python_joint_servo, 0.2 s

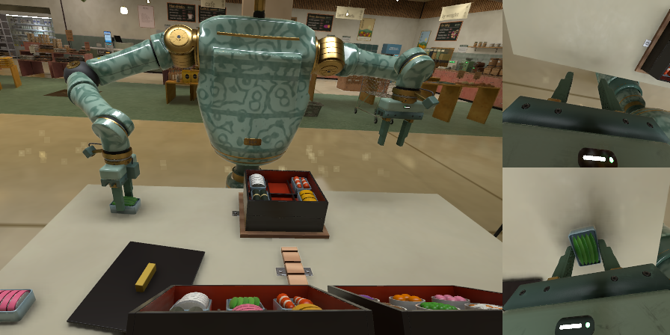R joints 39 70 -58 114 91 -90 -17, 366 -360 29, 1 0 -100, -100 7 -1, 44. L joints 134 99 -125 136 128 -118 78, 289 398 209, -1 0 -100, 0 -100 0, 48. Torso joints 359. Base. Camera 1019 -78 447, -90 8 -42, 6 100 7
right.servo_j([0.673, 1.222, -1.016, 1.994, 1.582, -1.578, -0.300])
right.gripper.move(0.044)
left.servo_j([2.331, 1.725, -2.179, 2.372, 2.234, -2.061, 1.369])
left.gripper.move(0.048)
torso.move(0.359)
base.move(0.000, 0.000, 0.000)

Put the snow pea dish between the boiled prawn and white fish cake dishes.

right.servo_j([0.690, 1.239, -1.010, 2.022, 1.613, -1.604, -0.297])
right.gripper.move(0.043)
left.servo_j([2.331, 1.727, -2.179, 2.372, 2.234, -2.061, 1.368])
